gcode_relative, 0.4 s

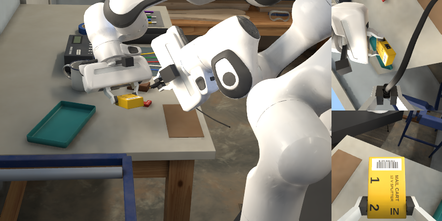R 574 131 91, -63 36 -68, 48 88 2, 50. L 446 152 177, 74 8 -66, -66 19 -72, 9. Camera -117 1102 684, 44 -77 -47, -86 -52 4

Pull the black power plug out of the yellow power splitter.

T1 G91 G1 X1.1 Y1.9 Z-48.8 A-7.3 B-11.4 C6.5 S39.8
T2 G91 G1 X-15.9 Y67.8 Z4.3 A-3.1 B11.5 C9.8 S0.3
